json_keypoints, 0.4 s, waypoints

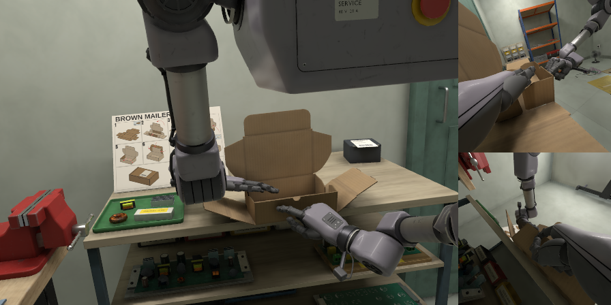R 320 -30 847, 83 30 -47, 32 44 84, 0, tips 33 78 95, 26 110 121, 5 40 64, -11 37 59, -27 37 54. L 402 87 869, -39 -29 -88, -1 95 -31, 29, tips 55 -104 74, 30 -143 97, 5 -153 102, -20 -144 97, -44 -121 86. Base. Camera -448 237 1268, 96 -13 -25, -16 -98 -8
{"right": {"points": [221.2, -66.4, 903.7, 317.2, -34.3, 838.5, 323.6, -25.5, 855.3], "thumb": [32.7, 77.9, 94.7], "index": [26.4, 110.0, 121.3], "middle": [5.0, 40.1, 64.3], "ring": [-11.2, 37.2, 58.6], "little": [-26.9, 36.6, 54.1]}, "left": {"points": [448.6, 120.9, 974.4, 402.0, 110.0, 861.6, 402.4, 63.2, 876.6], "thumb": [55.2, -103.8, 74.2], "index": [30.2, -142.7, 97.2], "middle": [5.0, -153.1, 101.8], "ring": [-20.1, -144.5, 97.4], "little": [-44.1, -121.5, 85.8]}, "base": [0.0, 0.0, 0.000]}

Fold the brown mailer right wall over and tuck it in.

{"right": {"thumb": [33.4, 77.6, 94.6], "index": [26.5, 111.3, 120.6], "middle": [5.0, 40.1, 64.2], "ring": [-11.0, 37.2, 58.5], "little": [-26.7, 36.6, 54.0]}, "left": {"points": [434.8, 123.0, 956.7, 406.5, 102.7, 839.3, 407.0, 57.2, 857.3], "index": [30.6, -142.7, 97.2], "middle": [5.0, -152.9, 101.5], "ring": [-19.8, -144.5, 97.4], "little": [-44.1, -120.1, 87.2]}, "base": [0.1, 0.0, 0.000]}
